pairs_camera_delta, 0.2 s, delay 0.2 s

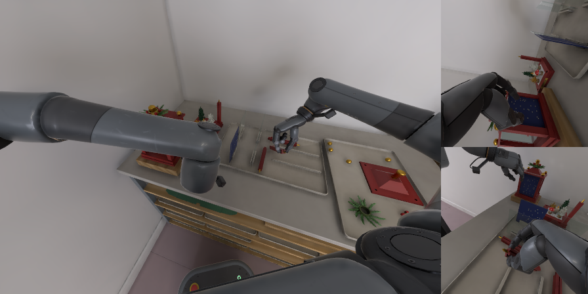R 244 7 580, -1 93 37, -98 -9 18, 4, tips 16 31 123, 25 59 125, 6 44 73, -13 40 65. L -114 -12 499, -59 13 80, -29 89 -36, 17, tips 17 -23 124, 25 -69 125, 6 -44 75, -13 -40 67. Base. Camera 516, 0 -69 -72

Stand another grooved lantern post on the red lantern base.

R: position x=-2 y=-78 z=-31 rotation rx=+0.0 ry=+0.6 rz=+0.8 grip=-3 thumb thumb_x=+0 thumb_y=+2 thumb_z=+0 index index_x=+0 index_y=-2 index_z=-1 middle middle_x=+0 middle_y=+0 middle_z=+1 ring ring_x=+0 ring_y=+0 ring_z=+0 | L: position x=+0 y=+0 z=+0 grip=-1 thumb thumb_x=+0 thumb_y=+0 thumb_z=-1 index index_x=+0 index_y=+0 index_z=+0 middle middle_x=+0 middle_y=+0 middle_z=+0 ring ring_x=+0 ring_y=+1 ring_z=+0
